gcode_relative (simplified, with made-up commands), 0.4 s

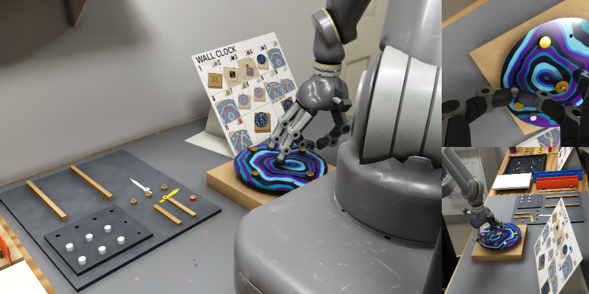R 439 -326 100, 2 5 -100, 43 90 5, 5, tips 0 -16 158, 30 95 176, 0 12 160, -30 95 176. Base. Camera -107 379 529, 71 -55 -44, -62 -79 -1

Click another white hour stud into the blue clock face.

G91 G1 X0.3 Y0.4 Z-16.1 A0.0 B0.0 C0.0 S0.0
M100 (thumb) 0.0 1.6 -1.9
M100 (middle) 0.0 -1.4 0.1
M100 (ring) 0.0 -1.1 1.1
